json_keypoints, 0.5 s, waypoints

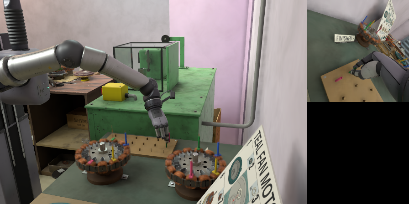R 637 -133 34, 17 5 -98, 28 -96 0, 0, tips 13 32 105, 14 48 106, 5 37 62, -8 34 55. Base. Camera 712 -982 449, -13 94 -31, 99 13 -3
{"arm": {"points": [616.4, -139.7, 151.9, 634.0, -123.8, 33.8, 639.6, -143.0, 33.8], "thumb": [13.0, 31.8, 104.8], "index": [13.5, 47.9, 105.7], "middle": [5.2, 36.8, 62.2], "ring": [-8.4, 33.7, 55.1]}, "base": [0.0, 0.0, 0.000]}

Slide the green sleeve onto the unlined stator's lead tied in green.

{"arm": {"points": [616.4, -140.3, 157.6, 633.9, -124.4, 39.5, 639.5, -143.6, 39.5], "thumb": [13.0, 34.2, 104.0], "index": [13.7, 45.5, 104.8], "middle": [5.2, 36.8, 61.2], "ring": [-8.4, 33.8, 54.4]}, "base": [0.0, 0.2, 0.000]}
